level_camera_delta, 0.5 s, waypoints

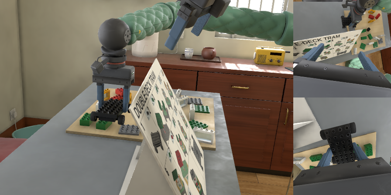R -81 331 951, 1 100 1, -98 0 22, 63. L 87 92 749, -32 87 38, 54 -16 83, 110. Base. Camera 440, 2 30 95, 100 -5 0

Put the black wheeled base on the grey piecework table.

R471562419499494500487 L499501500500500500500 B500500500
